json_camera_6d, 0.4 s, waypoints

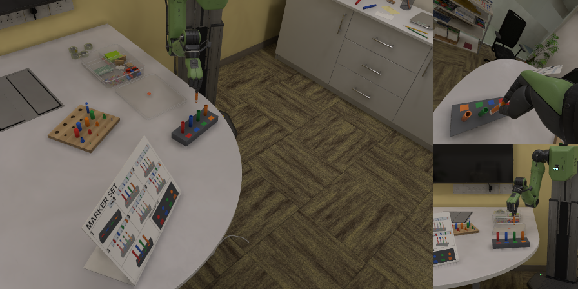R -91 -248 1717, -9 71 70, 20 70 -69, 0, tips 15 35 125, 16 56 126, 7 44 65, -10 42 57. Base. Camera 1247, 8 -71 -70
{"arm": {"position": [-0.091, -0.248, 1.717], "rotation": [0.975, -0.083, 0.206, 0.204, 0.697, -0.687], "gripper": 0.000, "thumb": [0.015, 0.035, 0.125], "index": [0.016, 0.056, 0.126], "middle": [0.007, 0.044, 0.065], "ring": [-0.010, 0.042, 0.057]}, "base": [0.000, 0.000, 0.000]}

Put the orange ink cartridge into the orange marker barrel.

{"arm": {"position": [-0.044, -0.252, 1.750], "rotation": [0.910, -0.234, 0.343, 0.407, 0.666, -0.625], "gripper": 0.000, "thumb": [0.017, 0.046, 0.122], "index": [0.018, 0.045, 0.122], "middle": [0.007, 0.045, 0.063], "ring": [-0.010, 0.042, 0.057]}, "base": [0.000, 0.000, 0.000]}
